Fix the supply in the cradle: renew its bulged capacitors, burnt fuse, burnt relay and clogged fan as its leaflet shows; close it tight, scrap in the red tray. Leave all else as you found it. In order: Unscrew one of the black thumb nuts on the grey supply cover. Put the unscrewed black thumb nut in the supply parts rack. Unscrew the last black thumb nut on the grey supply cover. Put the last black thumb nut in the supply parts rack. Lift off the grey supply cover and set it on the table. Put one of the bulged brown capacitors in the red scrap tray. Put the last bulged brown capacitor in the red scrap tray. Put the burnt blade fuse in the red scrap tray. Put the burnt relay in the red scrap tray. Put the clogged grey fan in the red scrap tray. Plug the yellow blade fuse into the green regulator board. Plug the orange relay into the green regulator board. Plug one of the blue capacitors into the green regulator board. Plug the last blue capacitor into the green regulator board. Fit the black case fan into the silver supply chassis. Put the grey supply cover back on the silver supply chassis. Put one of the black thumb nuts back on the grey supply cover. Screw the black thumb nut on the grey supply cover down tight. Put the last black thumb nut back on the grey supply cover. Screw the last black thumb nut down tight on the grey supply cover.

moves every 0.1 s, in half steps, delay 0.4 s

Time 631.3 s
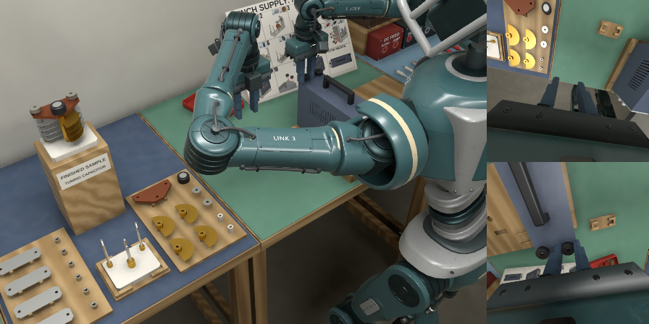C542 R530708562500600500418500443022e604663574 L490688499500600500582500557034e476650428

hold
R500506500
hold
R500500500500500500500
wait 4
R500500500500500500505
hold
hold
hold
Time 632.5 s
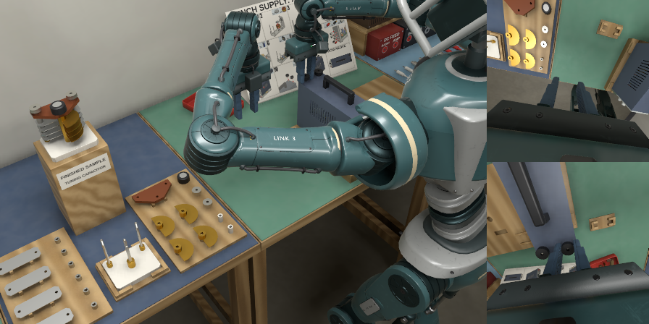C542 R530708562499600500418499443022e604663574 L490688499500600500582500557034e476650428

hold
hold
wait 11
R500500500500504500500
R500500500500516500500
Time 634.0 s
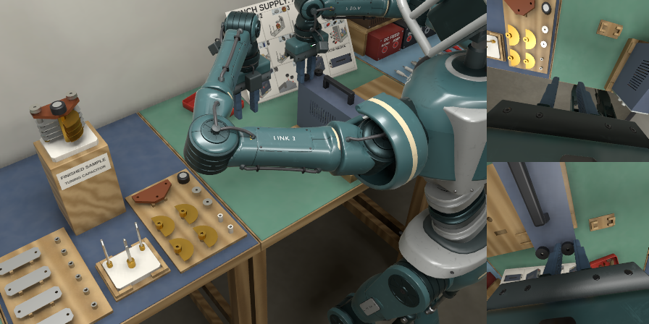C542 R530708562499600499418499443022e604663574 L490688499500600500582500557034e476650428

R500500500501526498500
R500500500501530498500
R500500500500532500500
R500500500500530500500
R500500500500530500500
R500500500500530500500
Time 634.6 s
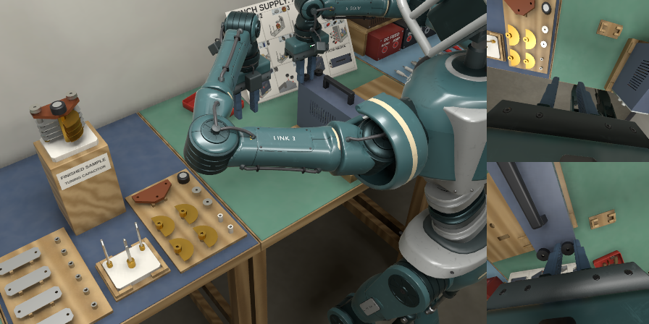C542 R530708562500600500411499455022e604663574 L490688499500600500582500557034e476650428

R500500500500530500500
R500500500500530500500
R500500500500530500500
R500500500500530500500
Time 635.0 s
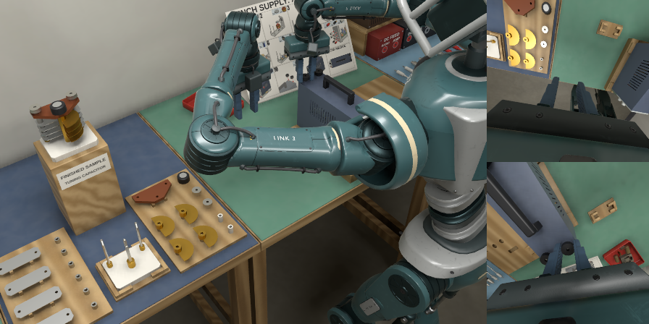C542 R530708562499600500403499477022e604663574 L490688499500600500582500557034e476650428

R500500500500530500500
R500500500500530500500
R500500500500530500500
R500500500500530500500
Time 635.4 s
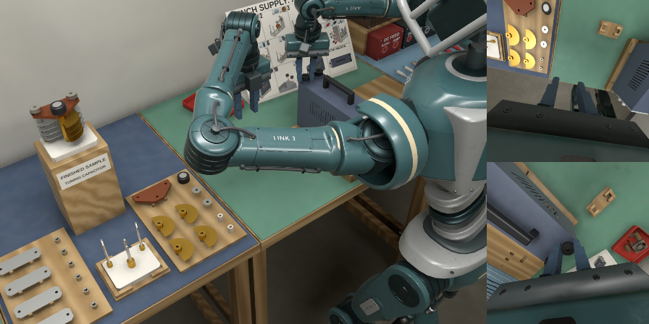C542 R530708562499600500400499500022e604662574 L490688499500600500582500557034e476650428

R500500500500530500500
R500500500500530500500
R500500500500526500500
hold
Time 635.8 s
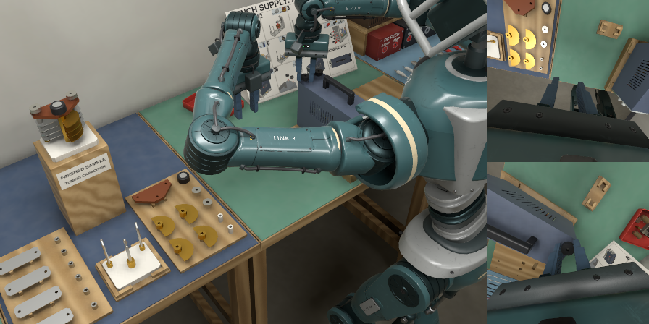C542 R530708562499600500403499523022e604662574 L490688499500600500582500557034e476650428

R500500500500504500500
hold
hold
R500500500500500500514
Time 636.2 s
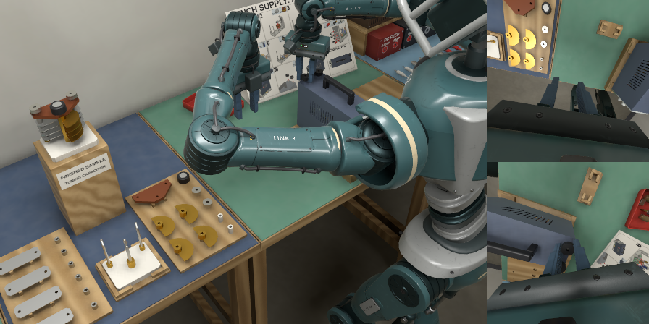C542 R530708562499600500410499543022e604662574 L490688499500600500582500557034e476650428

R500500500500500500513
hold
hold
hold
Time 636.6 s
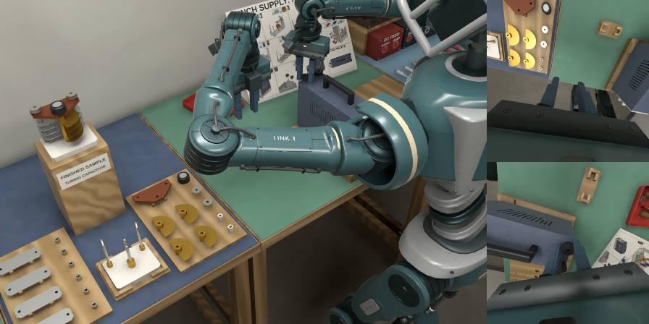C542 R530708562499600500410499543023e604662574 L490688499500600500582500557034e476650428

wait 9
R500500500500490500500
R500500500500466500500
R500500500500448500500
R500500500500440500500
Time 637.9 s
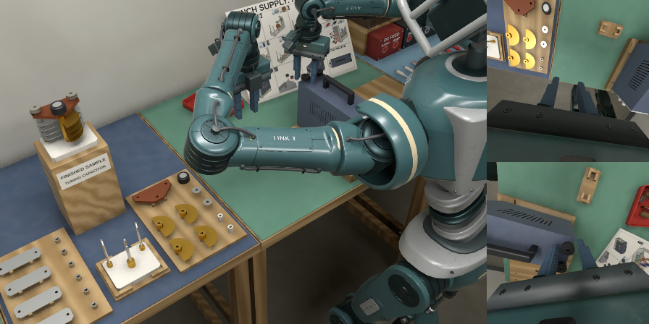C542 R530708562499600500410499543035e604662574 L490688499500600500582500557034e476650428

R500500500500438500500
R500500500500440500500
R500500500502440501500
R500500500502440501500
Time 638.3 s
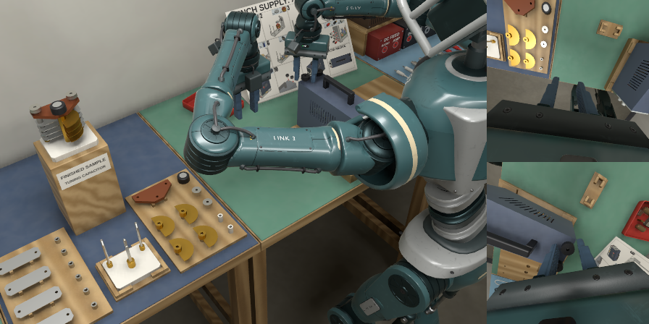C542 R530708562499600499401499516035e604662574 L490688499500600500582500557034e476650428

R500500500500440500500
R500500500500440500500
R500500500500440500500
R502500501500438500500
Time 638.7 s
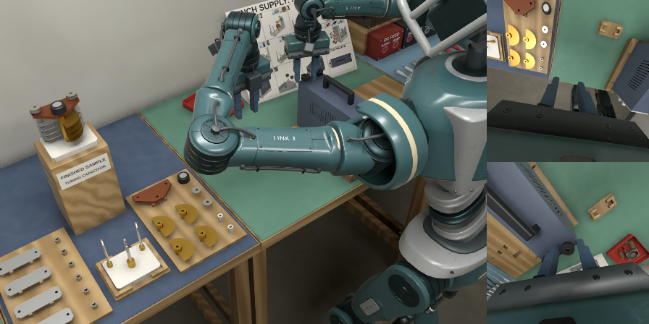C542 R530708562499600500403499475035e604662574 L490688499500600500582500557034e476650428

R500500500500438500500
R500500500500440500500
R500500500502440501500
R500500500502440501500
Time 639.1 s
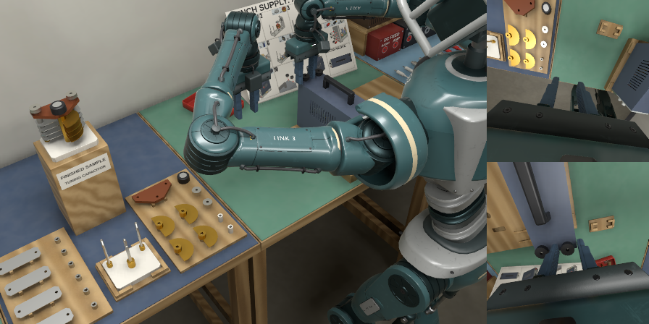C542 R530708562499600499428499431035e604663574 L490688499500600500582500557034e476650428

R500500500500440500500
R500500500500438500500
R500500500500438500500
R500500500500440500500
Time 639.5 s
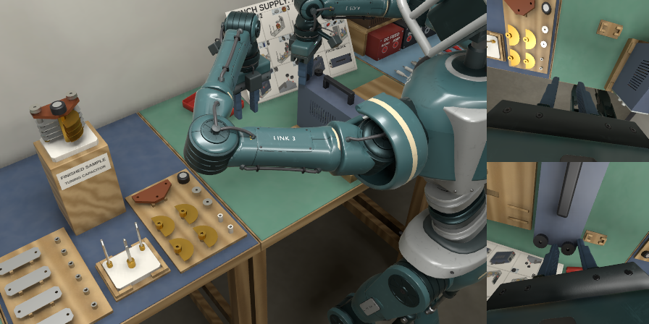C542 R530708562499600500467499406035e604663574 L490688499500600500582500557034e476650428

R500500500500440500500
R499500502500440500500
R499500502500440500500
R498500499500440500500
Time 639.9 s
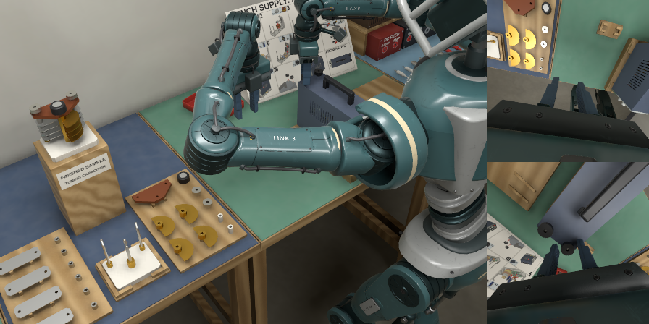C542 R530708562500600500513500401035e604663574 L490688499500600500582500557034e476650428

R500500500500440500500
R500500500500438500500
R502500501500438500500
R500500500500450500500
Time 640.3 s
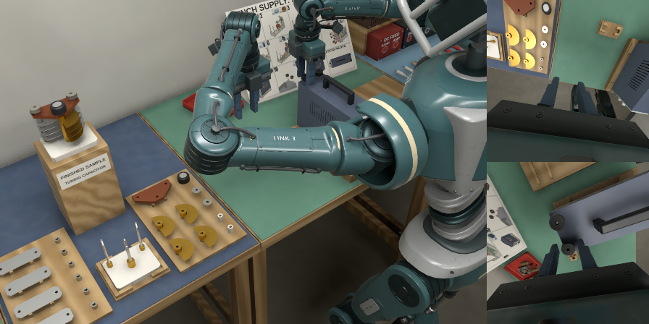C542 R530708562500600499556500417035e604663574 L490688499500600500582500557034e476650428

R500500500500474500500
hold
hold
hold
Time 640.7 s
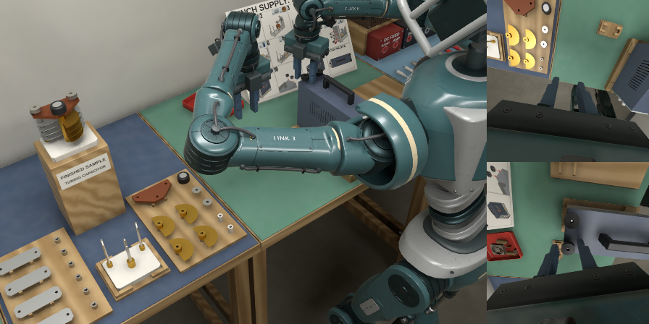C542 R530708562500600499587500451035e604663574 L490688499500600500582500557034e476650428

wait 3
R500500500500500500496
hold
R500500500500500500496
R500500500500500500496
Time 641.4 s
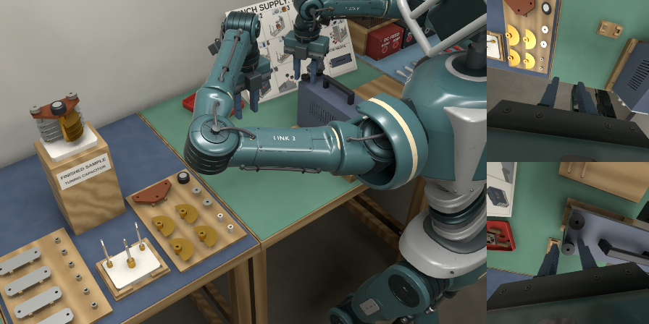C542 R530708562500600499590500457035e603663574 L490688499500600500582500557034e476650428

R500500500500500500496
R500500500500500500496
R500500500500500500496
R500500500501500503496
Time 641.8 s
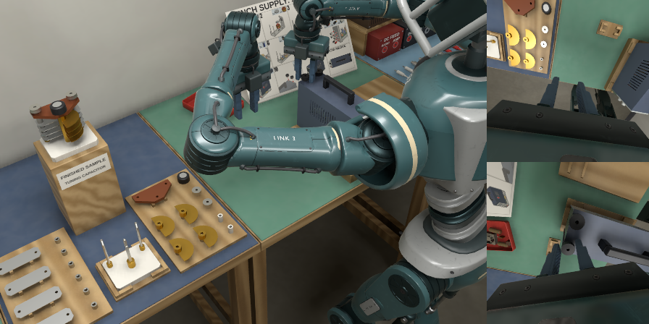C542 R530708562500600499590500457027e603663574 L490688499500600500582500557034e476650428

hold
R500500500500500500496
hold
R500500500500500500505
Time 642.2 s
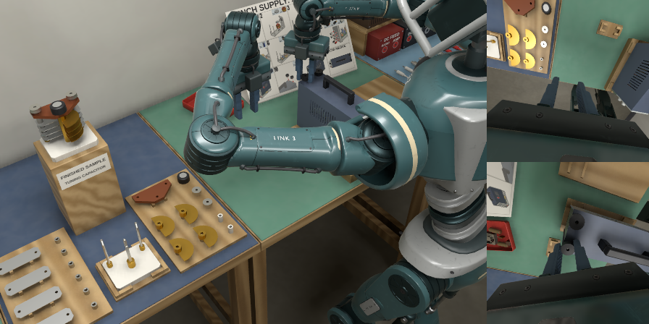C542 R530708562500600500590500457023e604663574 L490688499500600500582500557034e476650428

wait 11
R500500500500512500500
R500500500500540500500
R500500500498566499500
R500500500498576499500
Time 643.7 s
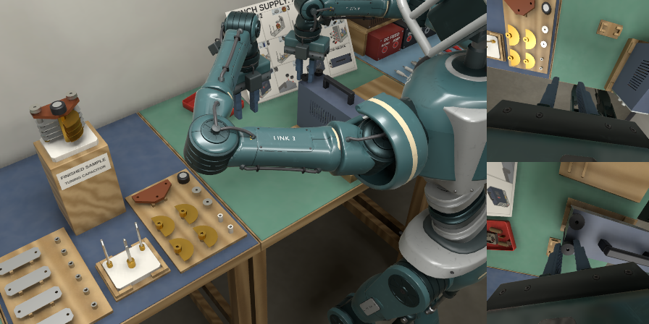C542 R530708562499600500590500457022e604663574 L490688499500600500582500557034e476650428

R500500500500576500500
R500500500500576500500
R500500500498576499500
R500500500498576499500
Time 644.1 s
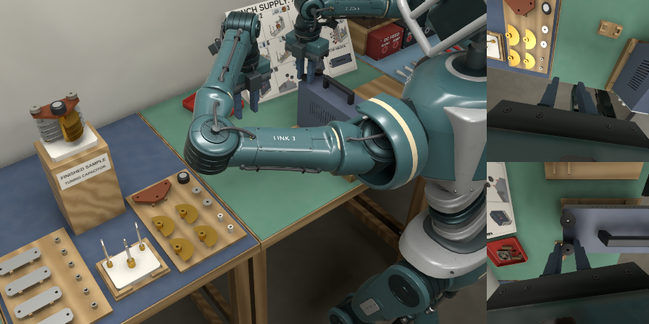C542 R530708562499600499564500423022e604663574 L490688499500600500582500557034e476650428

R500500500498576499500
R500500500498576499500
R500500500498576499500
R500500500498576499500
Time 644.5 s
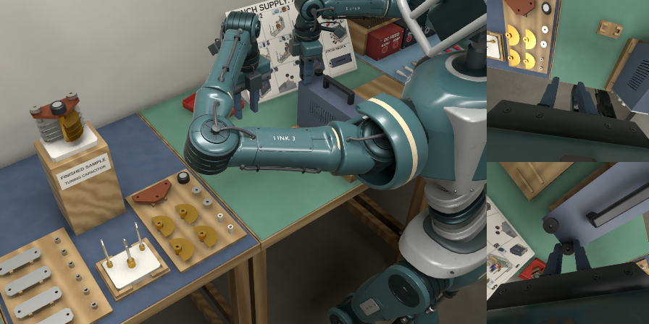C542 R530708562499600500511500401022e604663574 L490688499500600500582500557034e476650428

R500500500498576499500
R500500500500576500500
R500500500500576500500
R500500500498576499500
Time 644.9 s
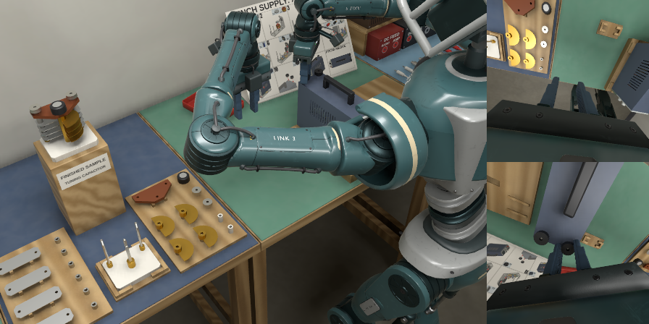C542 R530708562499600500455499411022e604662574 L490688499500600500582500557034e476650428

R500500500500576500500
R500500500500576500500
R500500500500576500500
R500500500500576500500
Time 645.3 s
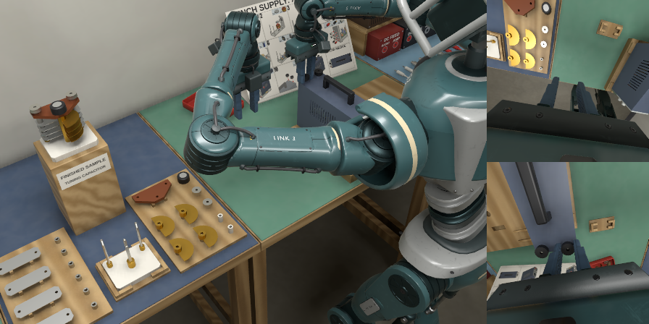C542 R530708562499600500417499444022e604662574 L490688499500600500582500557034e476650428

R500500500499576502500
R500500500499576502500
R500500500498576499500
R500500500498576499500
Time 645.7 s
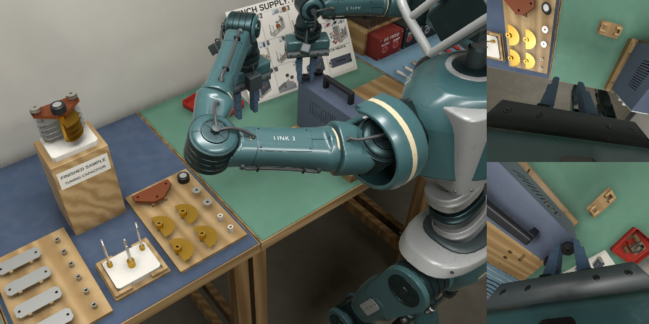C542 R530708562499600500400499506022e604662574 L490688499500600500582500557034e476650428

R500500500500564500500
R500500500500536500500
hold
hold
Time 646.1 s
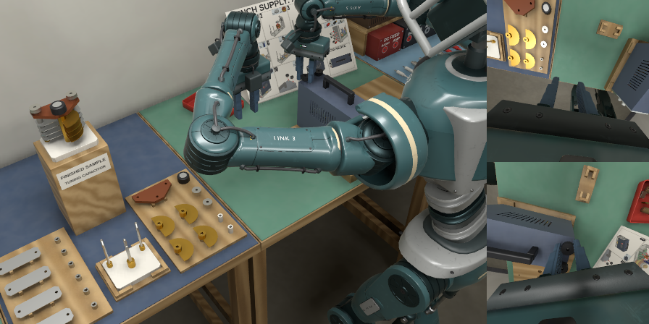C542 R530708562499600500420500560022e604661574 L490688499500600500582500557034e476650428

R500500500500500500514
R500500500500500500513
hold
hold
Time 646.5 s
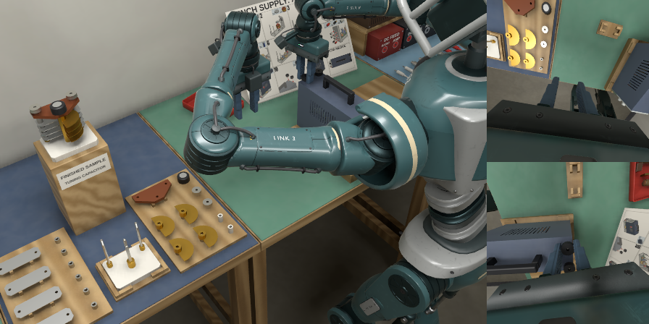C542 R530708562499600500430500572022e604661574 L490688499500600500582500557034e476650428

hold
hold
hold
hold
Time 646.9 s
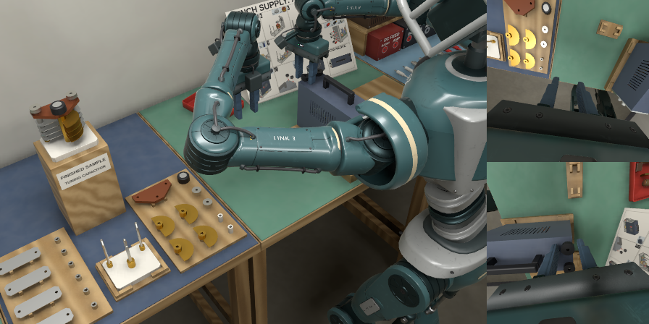C542 R530708562499600500430500572035e604661574 L490688499500600500582500557034e476650428

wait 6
R500500500500490500500
R500500500500466500500
R500500500500448500500
R500500500500440500500
R500500500500440500500
R500500500500440500500
R500500500502440501500
